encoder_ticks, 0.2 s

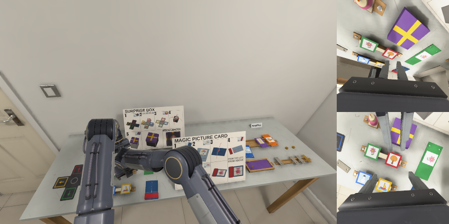R joints -46 86 16 57 -44 47 35, 413 318 75, 19 18 -97, 69 -72 0, 88. L joints 12 63 -31 59 19 84 11, 482 364 83, -37 -38 -85, 72 -70 0, 20. Torso joints 590. Base. Camera 55 21 818, 78 15 -61, 19 -98 0
1520,3022,2230,2692,1550,2581,2445,88,2187,2766,1690,2724,2269,3001,2170,20,590,0,0,2048

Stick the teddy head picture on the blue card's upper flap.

1519,3023,2230,2692,1550,2582,2446,88,2188,2765,1690,2726,2268,3000,2168,20,590,30,-16,2103
